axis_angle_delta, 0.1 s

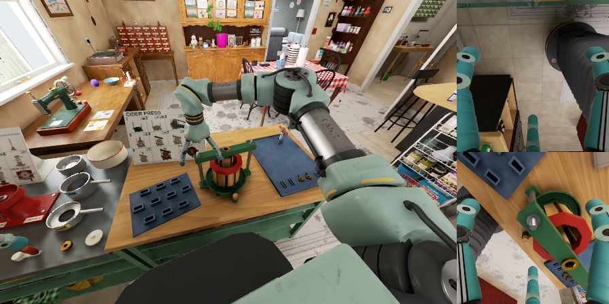R 555 -73 252, 1 -1 -100, 36 -93 1, 142, tips 0 -82 147, 71 41 147, -70 41 147. L 292 383 364, 0 0 -100, 36 -93 0, 142, tips 0 82 147, 71 -41 147, -71 -41 147. Base. Head -22 43. Camera 103 -7 673, 68 -28 -68, -37 -93 2

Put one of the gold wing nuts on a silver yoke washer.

right position: -0.7 -2.5 0.7; rotation: -0.07 0.06 -1.00 1.0; gripper: 12.4; thumb: 0.0 1.3 0.0; index: -1.0 -0.6 0.0; middle: 1.0 -0.6 0.0
left position: 0.0 0.0 0.0
base: 0.0 0.0 0.0
